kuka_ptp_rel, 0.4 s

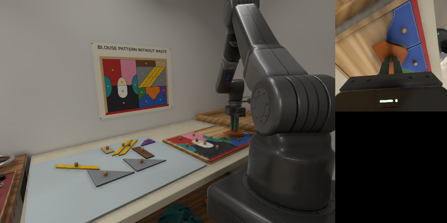R joints 37 55 77 0 48 70, 467 -390 854, 0 0 -100, -95 30 0, 12. Torso joints 487. Base. Camera -90 387 1128, 83 -53 -18, -55 -84 -4

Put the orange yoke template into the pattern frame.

PTP_REL {A1 -0.27, A2 -0.08, A3 0.22, A4 0.01, A5 -0.13, A6 0.27}
GRIP(0.0)
